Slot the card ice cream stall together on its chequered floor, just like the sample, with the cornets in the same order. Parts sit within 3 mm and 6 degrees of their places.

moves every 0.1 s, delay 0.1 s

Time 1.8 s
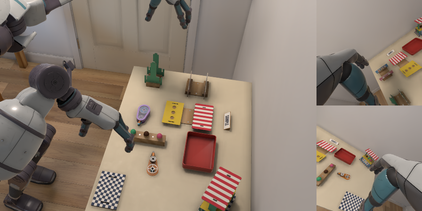C550 R468710392500600500596500474119t521486652i530630654m506630655e375701317 L513700521500600500403500526119t522514652i530370654m506370654e444704617

hold
R500498500 L500498500
R500492500e503500502 L499493500e504503495
R499485500e504497503 L499485500e506501492
R499479500e504491504 L499479500e506496491
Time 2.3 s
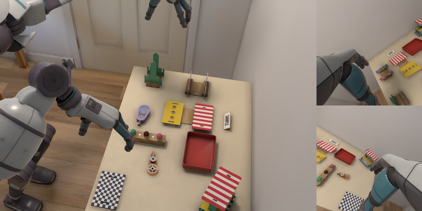C550 R468707392500600500596500474119t521486652i530630654m506630655e376701317 L513697521500600500403500526119t522514652i530370654m506370654e445705616

R499475500e504487504 L500475501e506492490
R500471501e504483504 L500471500e506488489
R500473500e502481504 L500473500e505486491
R500475500500500499500e501481503 L500475500e503485493
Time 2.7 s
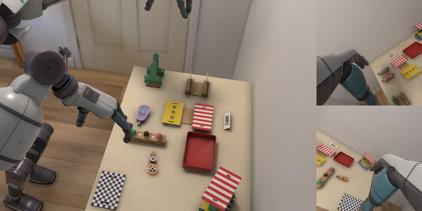C550 R467697392500600500596500474119t521486652i530630654m506630655e377696319 L513687521500600500403500526119t522514652i530370654m506370654e448702612

R500479500e500482502 L500479500e501486495
R500480500e500482502 L500479500500500499500e501485495
R500480500e501482502 L500480499e501486495
R500481500e501483502 L500481500e501487495
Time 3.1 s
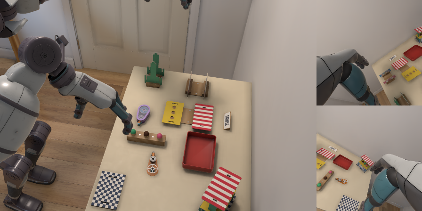C550 R467687392501600500596499474119t521486652i530630654m506630655e377688320 L513677521501600500403501526119t522514652i530370654m506370654e449695609

R500480500e501483503 L500480500e502486494
R500479500e500481502 L500480500e501484495
R500479500e500481502 L500480500e501485495
R500482500e500483502 L500481500e501485495
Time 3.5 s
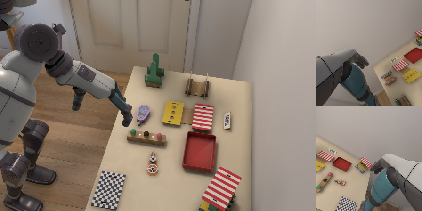C550 R467679392501600500596499474119t521486652i530630654m506630655e377681321 L513669521501600499403501526119t522514652i530370654m506370654e449690607

R501482500e500483502 L500481500e501486494
R501481500e500481502 L501481500e502486493
R500482500e500483502 L501483500e502488493
R500487500500500501500e499487502 L501488500501500501500e501491493
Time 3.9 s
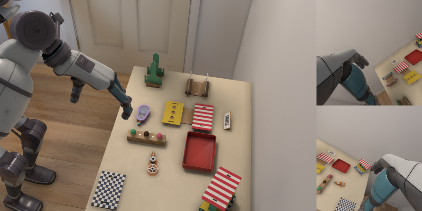C550 R468671392501600500596499474119t521486652i530630654m506630655e377674322 L513661521501600499403501526119t522514652i530370654m506370654e450684605

Re498491502 Le499495495
R501500500 L501500499
hold
hold
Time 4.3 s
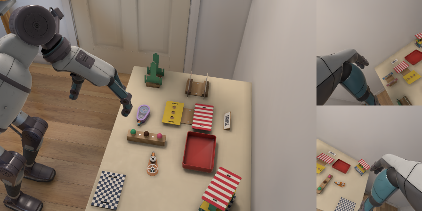C550 R468670392500600500596500474119t521486652i530630654m506630655e376670322 L513660521500600500403500526119t522514652i530370654m506370654e449681603

hold
hold
B500502500
B500506500
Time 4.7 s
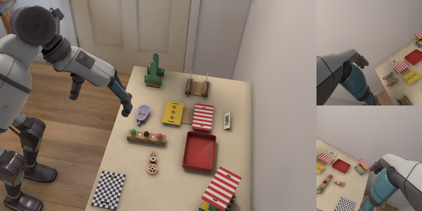C550 R468669392500600500596500474119t521486652i530630654m506630655e377670322 L513659521500600500403500526119t522514652i530370654m506370654e450682603

B500513500
B500520500
B500527500
B500532500
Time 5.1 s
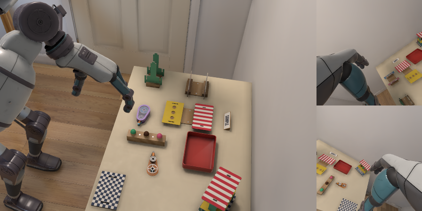C550 R469669397500600501596500474119t521486652i530630654m506630655e378670327 L515659526500600501403500526119t522514652i530370654m506370654e451682607

B500535500
B500536500
B500535500
B500534500
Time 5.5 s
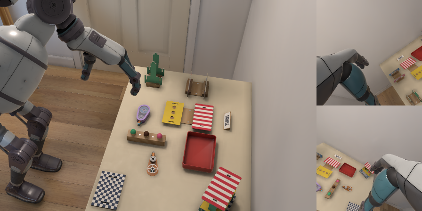C550 R473669412500600500596500474119t521486652i530630654m506630655e381670340 L519659540500600500403500526119t522514652i530370654m506370654e454682621

B500531500
B500526500
B500520500
L499499498 B500514500
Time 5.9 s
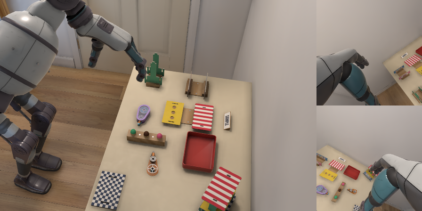C550 R476669424500600500596500474119t521486652i530630654m506630655e385670353 L522660553500600500403500526119t522514652i530370654m506370654e458682633

L499499497500500500500
hold
hold
hold
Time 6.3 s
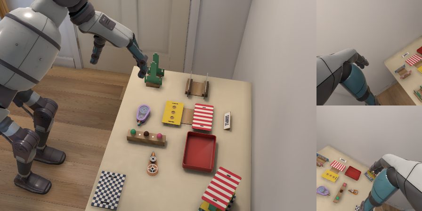C550 R477669426500600500596500474119t521486652i530630654m506630655e386670356 L522659554500600500403500526119t522514652i530370654m506370654e459682637

hold
hold
hold
hold
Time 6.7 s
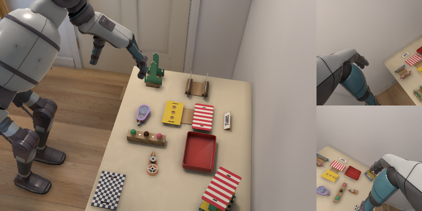C550 R477669426500600500596500474119t521486652i530630654m506630655e385670356 L522659554500600500403500526119t522514652i530370654m506370654e459682637

hold
hold
R500500501
R500501503502500500500
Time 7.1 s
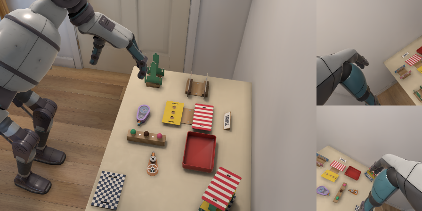C550 R477669426500600500596500474119t521486652i530630654m506630655e385670356 L522659554500600500403500526119t522514652i530370654m506370654e459682637

R500502506504500500500
R500504508506500500500e496500498
R500505512509500500500e495499498
R500506515512500501500e493500497
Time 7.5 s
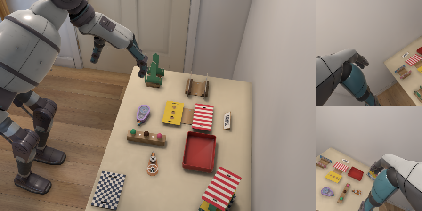C550 R477670429500600506596502474119t521486652i530630654m506630655e385670356 L522659554500600500403500526119t522514652i530370654m506370654e459682637

R499506519514500501500e493502497
R498506522517500501500e490502496
R497505525520501502500e490503496
R496503527523502504500e488502495
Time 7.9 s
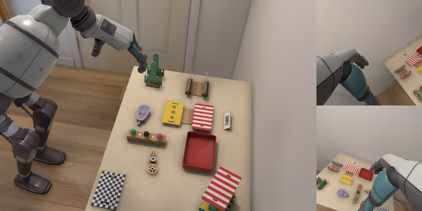C550 R476673438499596527596509474119t521486652i530630654m506630655e382671355 L522659554500600500403500526119t522514652i530370654m506370654e459682637

R495501529526503505500e487502495
R494498530528505506500e485504494
R493495530531506508500e484505494
R493490530533507510500e484505494
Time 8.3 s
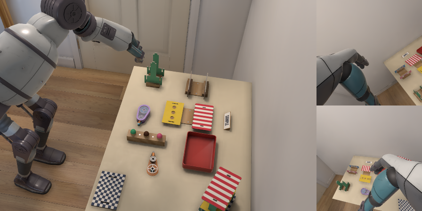C550 R474672451494580559594525475119t521486652i530630654m506630655e378671353 L522659554500600500403500526119t522514652i530370654m506370654e458682637

R494484528535509511500e483504494
R495479524538510514500e483504495
R497475519540512516500e480504494
R501471512541513519500e480505494
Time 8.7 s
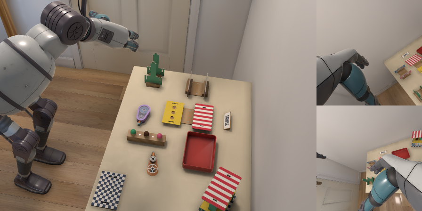C550 R472663464493541591584551483119t521486652i530630654m506630654e372673351 L522659554500600500403500526119t522514652i530370654m506370654e459682637

R505468505543514521500e480503495
R510466496544515523500e478503494
R515468489546516526500e481502496
R521472485547516530500e486503497
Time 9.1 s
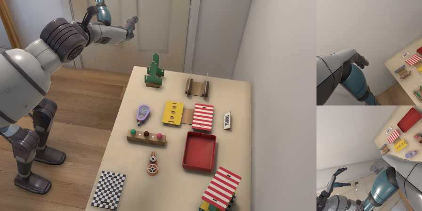C550 R475648466510483598563577507119t521486652i530630654m506630654e364674349 L522659554500600500403500526119t522514652i530370654m506370654e459682637

R527480488549514535500e497503500
R533493497548510539500e511504503
R536506510545506542500e525504507
R537517521542503544500e532502509
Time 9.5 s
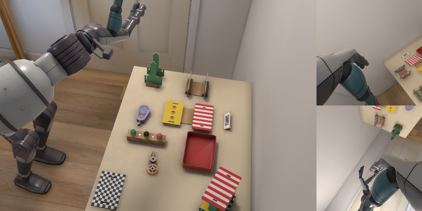C550 R488639461546440565527580554119t521486652i530630654m506630654e363675348 L522659554500600500403500526119t522514652i530370654m506370654e459682637

R535525528540501545500e536499511
R531529531538501546500
R524530530535502545500
R515527526530504541500
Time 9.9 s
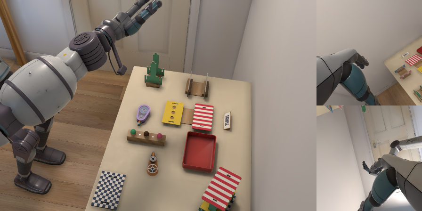C550 R503650471583455532488541591119t521486652i530630654m506630654e377675353 L523659554500600500403500526119t522514652i530370654m506370654e459682637

R508524521525506537500
R502522517521508534500
R497525514518509533500
R494529511515509532500
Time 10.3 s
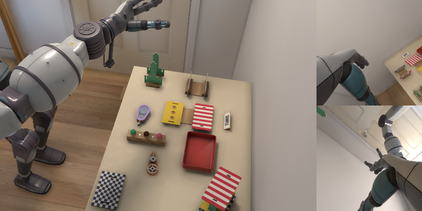C550 R507662478599494513487498599119t521486652i530630654m506630654e386669356 L522659554500600500403500526119t522514652i530370654m506370654e459682637

R491531508513510531500
R489533506511511530500
R485534504509511529500
R483534502507511527500e506478505
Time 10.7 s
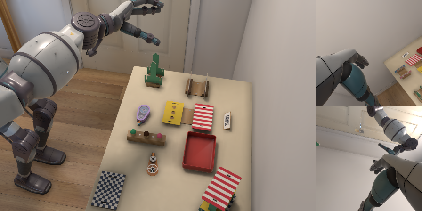C550 R503677481594535501507478597119t521486652i530630654m506630654e390659359 L522659554500600500403500526119t522514652i530370654m506370654e459682637

R481532500506512525500e505476505
R480530498504512523500e505478505
R480527497503511521500e504479505 Le500498500
R480526496502510519500e503481505
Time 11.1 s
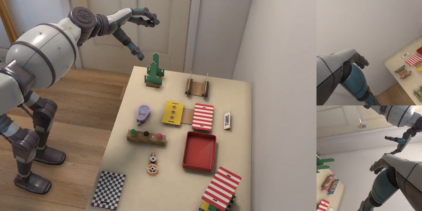C550 R494691480576564491531476592119t521486652i530630654m506630654e392651361 L522659554500600500403500526119t522514652i530370654m506370654e459682637

R481522495501510517500e503482505
R482519495500509515500e503487504
R484516496500508512500e503489504
R486513496500506510500e502491504
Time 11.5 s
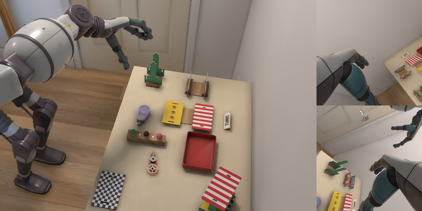C550 R486701478558580484548483586119t521486652i530630654m506630654e393645362 L522659554500600500403500526119t522514652i530370654m506370654e459682637

R489509497500505508500e501492502
R492506498500503506500e501495502
R495503499500502503500e500495501
R498502499e500497501
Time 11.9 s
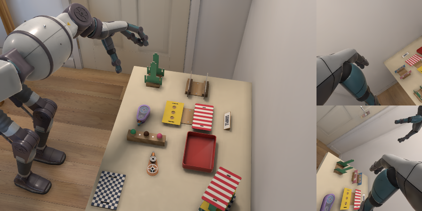C550 R481705477549585481554488583119t521486652i530630654m506630654e394642363 L522659554500600500403500526119t522514652i530370654m506370654e458681637

Re500500500
hold
hold
R501505507499498500500t500502501i500499501m500498500
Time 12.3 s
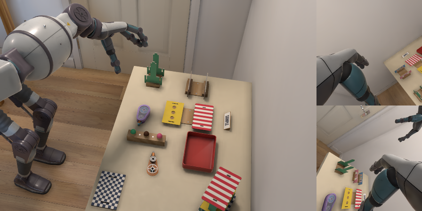C550 R481705477548585480555488583119t521486652i530630654m506630654e394642363 L522659554500600500403500526119t522514652i530370654m506370654e458681637

R501511515498497499500t500505501i500495501m500495500
R501516521498495499500t500508501i500492501m500492500
R501517524498495499500t500509501i500491500m500490500
R502518524498494499500t500510500i500495498m500489500e523506515
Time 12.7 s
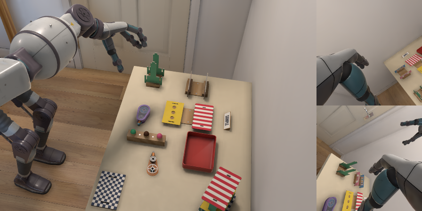C550 R482710483550584481551490586108t522493653i530619657m506624654e399644366 L522659554500600500403500526119t522514652i530370654m506370654e458681637

R501518524498494498500t500510500i500497498m500489500e523507516
R501517523498494498500t500510500i500497499m500489500
R501517523498495498500t500510500i500493500m500490500
R502517523498495498500t500511500i500490500m500490500
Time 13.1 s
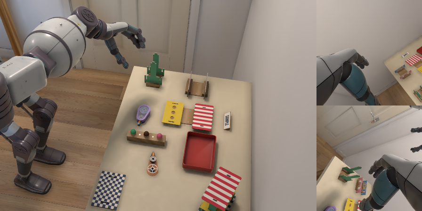C550 R482717493553583482543492590085t522506653i530614655m506609654e408647372 L522659554500600500403500526119t522514652i530370654m506370654e458681637

R502518523498494498500t500510500i500490500m500489500
R501518523498494499500t500510500i500490500m500489500e520507518
R501517523497494499500t500509500i500490500m500489500
R501517524497494498500t500509500i500489500m500489500
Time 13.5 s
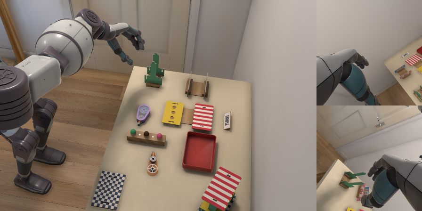C550 R483724502556581483536494593059t522519653i530601655m506595654e417651378 L523659554500600500403500526119t522514652i530370654m506370654e458681637

R501518524498495498500t500509500i500489500m500489500
R501517523498495498500t500509500i500489500m500489500
R502517523498494499500t500510500i500489500m500495500
R502518523498494499500t500508500i500494500m500496500e517509519
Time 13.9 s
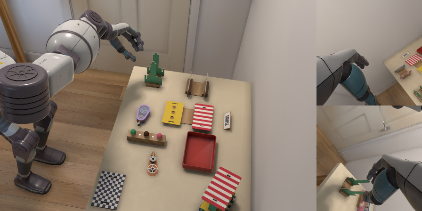C550 R484730511559579484530496595037t522528653i530588655m506583655e425656386 L522659554500600500403500526119t522514652i530370654m506370654e458681637

R502518523498495498500t500504500i500495500e517510520
R503519521498495498500t500500499
R506520519499495499500t500505498i500494499m500498499
R511524515499496499500t500501500i500499500m500499500
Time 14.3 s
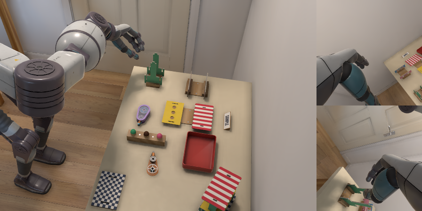C550 R485739521562577487522499598024t522535653i529580655m506579655e432660394 L522659554500600500403500526119t522514652i530370654m506370654e459681637

R515527510499497499500t500504499i500497499m500499499
R515524505t500506499i500496499m500498499
R512518501t499499500i500501500m500501500e503509504
R507509499t499497501e501502501
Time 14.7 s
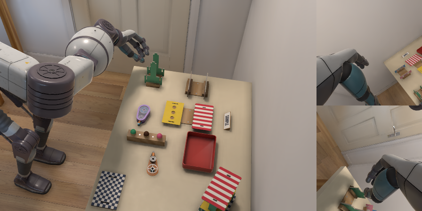C550 R491749525563577488518501598015t522541652i529575654m506577653e436667400 L523659554500600500403500526119t522514652i530370654m506370654e459682637

hold
R500499500500499500500
hold
R500500500
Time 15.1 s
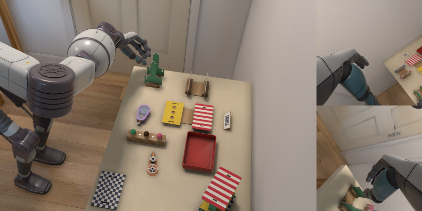C550 R492750525563577488517500598021t521537653i530578654m506579654e436667400 L522659554500600500403500526119t522514652i530370654m506370654e459682637

R500502500
R505507499
R511513498t500501500i500499500m500499500
R517520497501501499500i500501500m500501500
